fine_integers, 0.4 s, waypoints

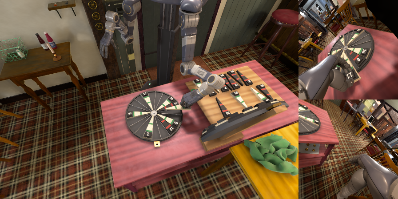R 335 -266 184, 0 0 -100, 100 0 0, 96, tips 15 -12 123, 21 106 124, 4 106 125, -13 107 122, -28 104 102. L 432 406 89, -2 2 -100, -61 79 3, 20, tips 15 -28 124, 23 -63 126, 7 -64 125, -10 -42 56, -22 -42 51. Base. Camera 994 475 887, -49 -31 -82, -50 86 -3
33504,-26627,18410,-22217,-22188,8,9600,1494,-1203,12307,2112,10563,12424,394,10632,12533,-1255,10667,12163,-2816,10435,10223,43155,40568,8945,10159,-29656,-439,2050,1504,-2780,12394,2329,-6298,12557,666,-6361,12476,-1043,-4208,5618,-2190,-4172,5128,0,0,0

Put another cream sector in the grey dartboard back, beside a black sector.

33491,-26642,18415,-22218,-22195,2,9600,1492,-1200,12307,2112,10562,12425,393,10631,12533,-1256,10666,12164,-2816,10434,10224,43941,39841,7856,9295,-29893,-667,593,1789,-5061,11636,2205,-5141,12168,580,-5411,12095,-1018,-4198,5620,-2150,-4168,5120,-7,10,-2
